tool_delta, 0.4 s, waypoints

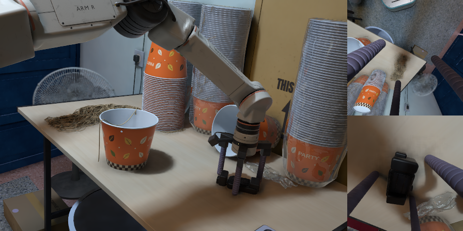R 237 489 937, 0 100 0, -69 0 72, 116. L -464 64 1089, 0 100 0, -99 0 14, 116. Camera 502, 3 31 95, 99 -10 0

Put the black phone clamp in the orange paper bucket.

R500500500500499500460 L500500500500500500500
